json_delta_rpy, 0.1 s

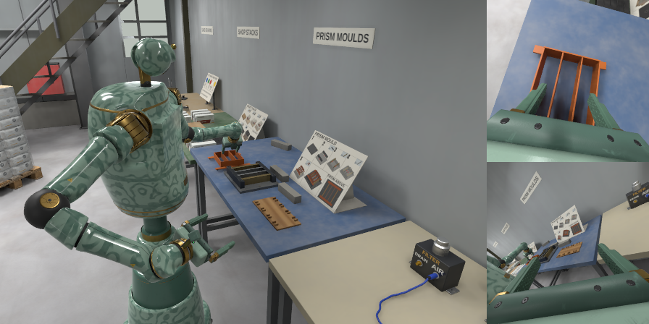R 313 -350 240, 60 80 -7, 72 -58 -39, 110. L 259 705 89, -21 52 -83, 93 38 0, 79. Base. Camera 432 -1158 807, -4 92 -39, 100 5 0

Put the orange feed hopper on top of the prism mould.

{"left": {"rotation": {"roll": 0.1, "pitch": 0.0, "yaw": 0.1}, "grip": 0.73}}
